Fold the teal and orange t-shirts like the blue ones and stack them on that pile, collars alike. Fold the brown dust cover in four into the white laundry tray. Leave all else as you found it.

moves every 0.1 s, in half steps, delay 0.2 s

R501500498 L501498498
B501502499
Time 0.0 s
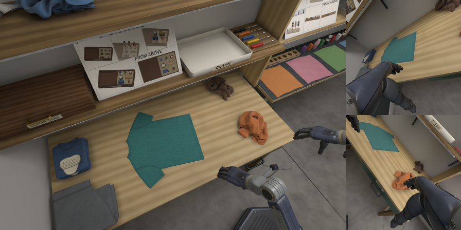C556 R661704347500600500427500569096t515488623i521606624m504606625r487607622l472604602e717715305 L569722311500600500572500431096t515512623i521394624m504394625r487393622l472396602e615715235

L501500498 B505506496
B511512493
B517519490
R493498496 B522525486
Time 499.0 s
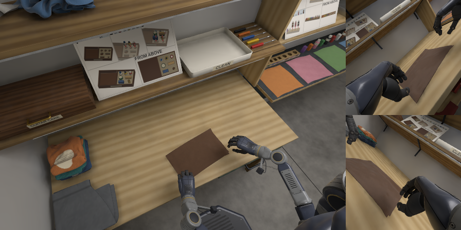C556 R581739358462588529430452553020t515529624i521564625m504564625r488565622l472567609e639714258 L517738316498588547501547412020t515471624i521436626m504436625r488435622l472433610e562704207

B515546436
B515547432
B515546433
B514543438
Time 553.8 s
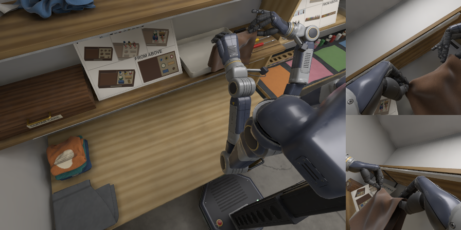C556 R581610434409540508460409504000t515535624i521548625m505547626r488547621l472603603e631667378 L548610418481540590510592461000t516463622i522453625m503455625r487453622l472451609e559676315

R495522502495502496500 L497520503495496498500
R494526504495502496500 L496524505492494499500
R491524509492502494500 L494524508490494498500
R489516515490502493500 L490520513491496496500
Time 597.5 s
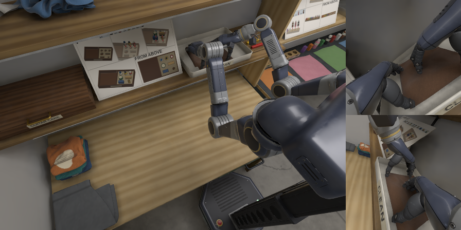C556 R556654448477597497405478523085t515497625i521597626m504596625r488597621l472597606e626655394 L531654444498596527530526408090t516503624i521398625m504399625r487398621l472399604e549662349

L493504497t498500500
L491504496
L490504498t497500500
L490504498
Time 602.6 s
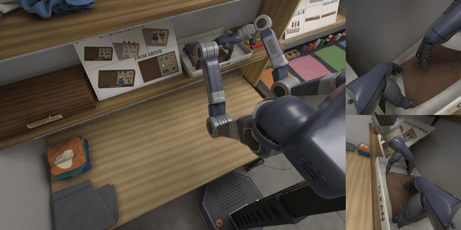C556 R557654448476597497405477523086t514496624i521597626m504596625r488597621l472597606e626655394 L526653444497597526529525408090t516504624i521398625m504399625r487398621l472399604e547662349

R505466498503504508500 L503470497506500501500t499503500
R508466497503506508500 L503470497506500501500t499503500
R511470496503508508500 L504472495507498503500
R512474497504510511500 L505474494509500504500
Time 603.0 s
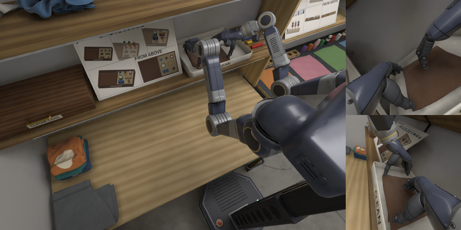C556 R557647449471596499407473526085t515497624i521597626m504596625r488597621l472597606e626655394 L526648444497595530529529409093t515507624i521398625m504399625r487398621l472399604e547661350

R515476496504510511500 L507476490512500503500
R518476495502508510500 L507476485512500503500
R519478493502508510500 L510478483512500503500
R520480494505510509500 L511480481510500502500
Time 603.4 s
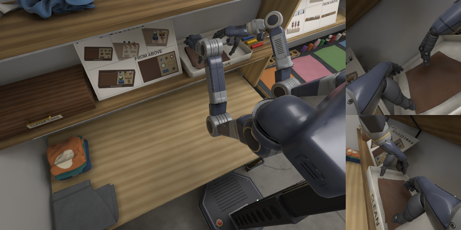C556 R560641448465594504412465531085t515497624i521597626m504596625r488597621l472597606e627657393 L527642443494593537529537412094t515508624i521398625m504399625r487398621l472399604e547661350

R523482493505510509500 L512480479509500504500
R525484494504510511500 L511482476511500505500
R525490494503508508500 L511486476510500502500
R523492493503508508500 L511488476508500501500
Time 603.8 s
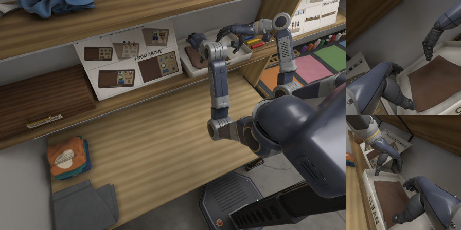C556 R564637448458590509417458537085t515497624i521597626m504596625r488597621l472597606e629659390 L529638439491590544528544415094t515508624i521398625m504399625r487398621l472399604e548664347

R520494494502506505500 L509492480505500502500
R515498496503504503500 L507496485505500502500
R508500497501502503500 L503496493
hold
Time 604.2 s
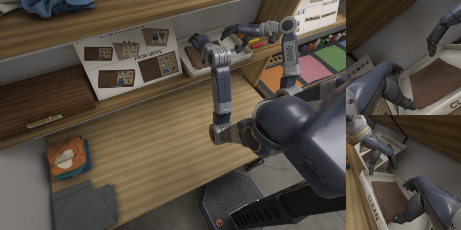C556 R568636447454588513421453540085t515497624i521597626m504596625r488597621l472597606e631662387 L531636435490587549527550418094t515508624i521398625m504399625r487398621l472399604e550666343

hold
hold
R509498489502504501500t500492499i500506500m500509500r500506500l500506497 L504498486t500504499i500496499m500495500r500496500l500497498
R520496480504508502500t500491499i500507499m500510500l500507496 L506498472502500501500
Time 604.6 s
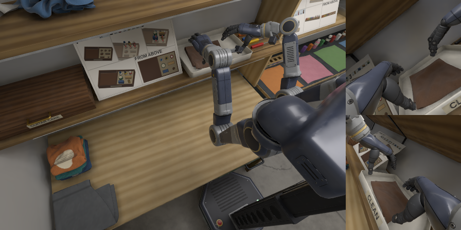C556 R569636447454588514422452541085t515497624i521597626m504596625r488597621l472597606e632663386 L531635435489586550527551418094t515508624i521398625m504399625r487398621l472399604e550667342

R532496473503510503500i500507499r500506500 L509498456504500502500r500497500
R540496465505514504500r500505500 L511498446505500502500
R546498462505518504500 L512498440505500502500
R549498461505520504500 L511498437506502501500
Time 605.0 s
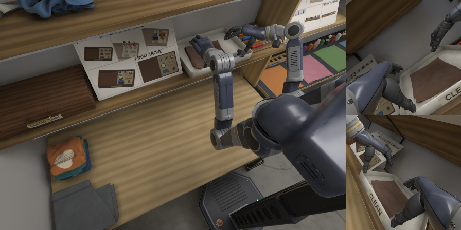C556 R574635443453586519426450544096t515488623i521605624m504606626r488604621l473602604e634665383 L532635429489585552526553419096t515512623i521394624m504394625r487393621l472396602e551669339

R548498462506520505500 L510500439506502501500
R548500462506520505500 L509500441505500502500
R547500464505518504500 L509500442504500502500
R546502466501516503500 L508504444502500501500
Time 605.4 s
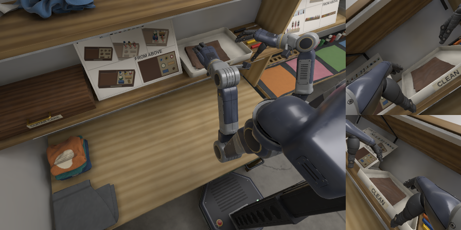C556 R584635436453583530435445553096t515488623i521604625m504606625r488607621l473602604e640671372 L535635416488582556525557422096t515512623i521394624m504394625r487393621l472396602e554673328

R545512468500514500500 L507512446
R545520470501514498500 L506520448498500499500
R542528471501512498500 L505530450
R542538471499512497500 L503538449498500499500
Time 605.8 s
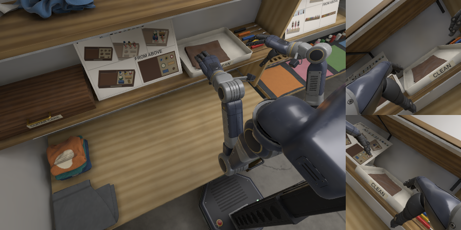C556 R595637429456582537443443559096t515488623i521604625m504606625r488607621l473602604e648675361 L536637404487581557525558423096t515512623i521394624m504394625r487393621l472396602e558676316

R544546472499514497500 L503544449
R541548473500514500500 L504548453498500499500
R538550475500512500500 L504548458
R533546480501510498500 L501546463497500501500
